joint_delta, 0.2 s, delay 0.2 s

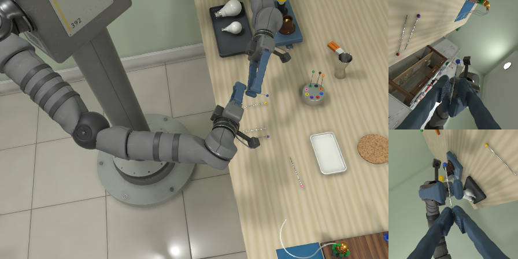R joints 62 6 -61 47 -81 97 -5, 554 136 170, -42 87 -25, -25 -38 -89, 0. L joints 52 62 -78 98 -8 30 -7, 582 168 150, 47 -87 -14, 45 10 89, 16. Camera 1006 -392 1129, -41 31 -86, 74 66 -12

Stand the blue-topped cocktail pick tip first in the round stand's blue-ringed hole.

R500500500499500501499500 L505486497457473593478500
